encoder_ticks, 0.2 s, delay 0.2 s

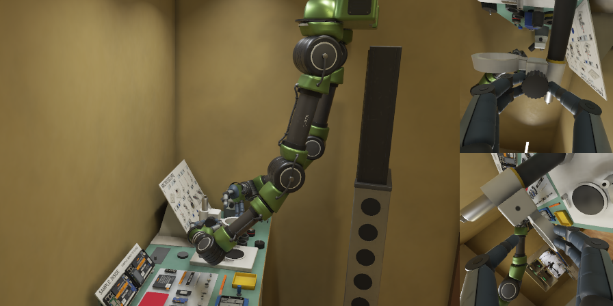R joints -4 2 54 112 -86 81, 403 32 959, -10 94 -34, -45 -35 -82, 55, tips 0 -37 146, 12 36 147, -12 36 146. L joints 29 6 44 100 -77 137, 444 156 950, 9 -100 -2, 100 9 1, 32, tips 0 25 144, 12 -25 146, -12 -24 146. Torso joints 832. Base. Camera -105 1579 1591, 31 -92 -23, -95 -32 3
2007,2068,2664,3324,1075,2968,55,0,-37,146,12,36,147,-12,36,146,2378,2114,2549,3186,1166,3611,32,0,25,144,12,-25,146,-12,-24,146,832,0,0,2048

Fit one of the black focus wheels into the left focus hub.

2007,2068,2664,3324,1075,2968,56,0,-36,146,12,36,147,-12,36,146,2366,2108,2563,3187,1176,3613,17,0,-2,133,12,1,136,-12,0,136,832,0,0,2048
